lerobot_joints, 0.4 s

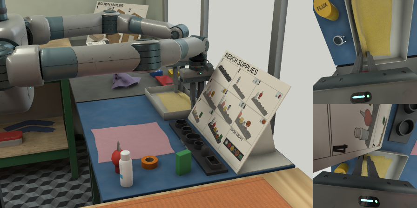R joints 91 1 -100 50 -83 83 -46, 752 15 22, 0 0 -100, -100 -7 0, 16. L joints 89 30 -93 71 90 -85 -45, 737 231 22, 0 0 -100, -100 -6 0, 16. Torso joints 606. Base. Camera 288 -1399 656, 19 90 -38, 98 -21 -2
{"right_j1.pos": 90.8, "right_j2.pos": 0.8, "right_j3.pos": -99.9, "right_j4.pos": 49.5, "right_j5.pos": -83.3, "right_j6.pos": 82.8, "right_j7.pos": -45.7, "right_grip.pos": 13, "left_j1.pos": 88.6, "left_j2.pos": 30.2, "left_j3.pos": -93.4, "left_j4.pos": 71.2, "left_j5.pos": 90.0, "left_j6.pos": -85.4, "left_j7.pos": -45.2, "left_grip.pos": 12, "t1.pos": 605.6, "forward.pos": 0.0, "left.pos": 0.0, "turn_left.pos": 0.0}

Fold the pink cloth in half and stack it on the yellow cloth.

{"right_j1.pos": 94.6, "right_j2.pos": 3.4, "right_j3.pos": -98.7, "right_j4.pos": 55.6, "right_j5.pos": -81.8, "right_j6.pos": 85.6, "right_j7.pos": -42.4, "right_grip.pos": 27, "left_j1.pos": 91.8, "left_j2.pos": 31.5, "left_j3.pos": -91.8, "left_j4.pos": 75.4, "left_j5.pos": 91.5, "left_j6.pos": -89.2, "left_j7.pos": -42.4, "left_grip.pos": 27, "t1.pos": 605.7, "forward.pos": 0.1, "left.pos": 0.0, "turn_left.pos": 0.0}
